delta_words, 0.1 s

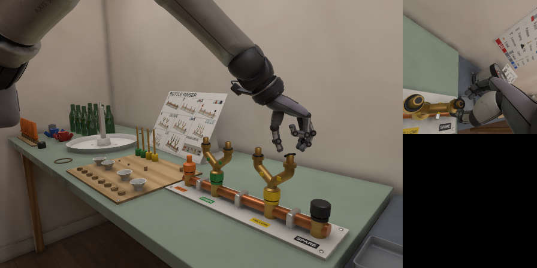R 186 142 552, 4 100 -3, 99 -3 13, 32, tips 13 17 104, 19 62 105, 5 62 105, -8 34 56. Base. Camera 318, 0 20 98, 100 1 0

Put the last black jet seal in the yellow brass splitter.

R up 10 near 1 tipaway 0 open 1t500500500i500500500m500500500r500500500 B500500500
